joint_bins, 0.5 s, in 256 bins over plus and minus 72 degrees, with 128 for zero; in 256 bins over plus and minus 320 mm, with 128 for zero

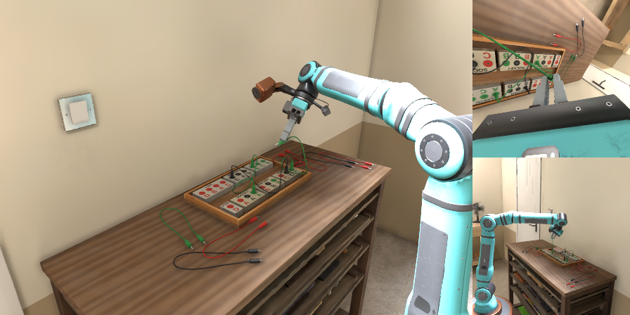R joints 13 2 89 36 103 -53, 636 -3 222, -11 62 -78, -66 54 52, 11. Base. Camera -187 695 632, 77 -48 -41, -54 -84 -1

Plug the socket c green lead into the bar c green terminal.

130 137 111 128 130 200 0 128 128 128
